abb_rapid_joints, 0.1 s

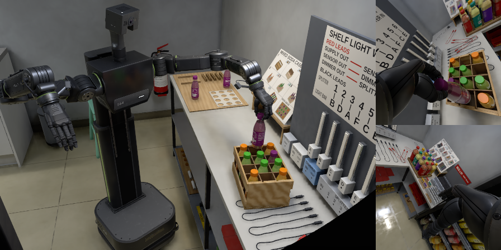R joints 154 72 -127 89 98 -78 14, 500 -442 1252, 0 0 -100, 100 -1 0, 81, tips 13 -10 103, 18 89 104, 3 90 105, -11 90 102, -24 88 86. L joints 100 47 -88 71 77 -68 26, 669 309 1122, 0 0 -100, -100 0 0, 24, tips 13 -18 105, 20 -55 105, 5 -55 106, -9 -36 47, -18 -35 43. Torso joints 742. Base. Camera 1377 -682 1806, -66 54 -52, 64 77 -1
T_ROB_R: MoveAbsJ [153.7,71.6,-127.3,88.7,98.4,-78.5,14.1], vmax, fine, tool0;
T_ROB_R: g_MoveTo 80.6;
T_ROB_R: Set_thumb [12.6,-10.4,103.3];
T_ROB_R: Set_index [17.7,89.0,104.3];
T_ROB_R: Set_middle [3.3,89.6,105.3];
T_ROB_R: Set_ring [-10.5,89.9,102.2];
T_ROB_R: Set_little [-23.6,87.9,85.8];
T_ROB_L: MoveAbsJ [99.8,46.8,-87.6,71.1,77.4,-67.5,26.5], vmax, fine, tool0;
T_ROB_L: g_MoveTo 23.9;
T_ROB_L: Set_thumb [12.5,-18.5,104.5];
T_ROB_L: Set_index [20.1,-54.7,105.3];
T_ROB_L: Set_middle [5.1,-55.2,105.5];
T_ROB_L: Set_ring [-8.9,-35.7,46.8];
T_ROB_L: Set_little [-18.4,-35.4,42.5];
Set_torso [742.2];
Set_base [0.0,0.0,0.0];

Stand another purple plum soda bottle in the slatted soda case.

T_ROB_R: MoveAbsJ [153.7,71.6,-127.3,88.8,98.4,-78.5,14.1], vmax, fine, tool0;
T_ROB_R: Set_thumb [12.5,-10.3,103.3];
T_ROB_L: MoveAbsJ [99.0,47.1,-87.7,71.5,77.0,-66.8,26.8], vmax, fine, tool0;
T_ROB_L: g_MoveTo 9.0;
T_ROB_L: Set_thumb [13.6,-32.5,101.5];
T_ROB_L: Set_index [19.0,-47.3,103.4];
T_ROB_L: Set_middle [4.9,-48.6,103.2];
T_ROB_L: Set_ring [-9.1,-35.9,46.5];
T_ROB_L: Set_little [-17.9,-34.6,42.9];
Set_base [0.1,-0.1,0.0];
